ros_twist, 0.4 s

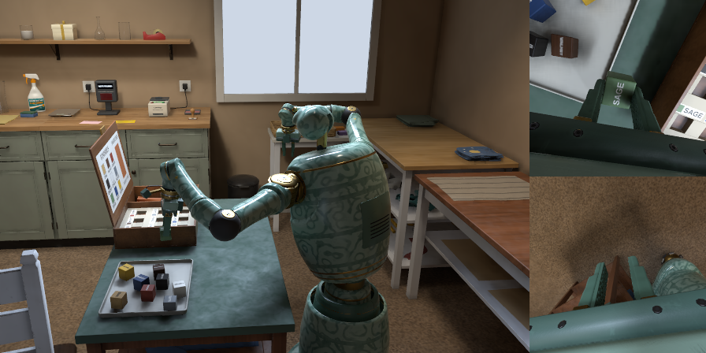R 584 -282 169, 9 -15 -99, -87 -50 0, 30. L 366 569 122, 8 15 -98, 86 -50 -1, 35. Base. Camera -907 1364 834, 67 -67 -33, -70 -71 1

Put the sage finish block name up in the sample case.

right_twist: {linear: {x: 0.000, y: 0.000, z: 0.000}, angular: {x: 0.00, y: 0.00, z: 0.00}}
right_gripper: {position: 0.030}
left_twist: {linear: {x: 0.107, y: -0.139, z: 0.029}, angular: {x: 0.01, y: 0.01, z: -0.19}}
left_gripper: {position: 0.026}
cmd_vel: {linear: {x: 0.000, y: 0.000}, angular: {z: 0.000}}
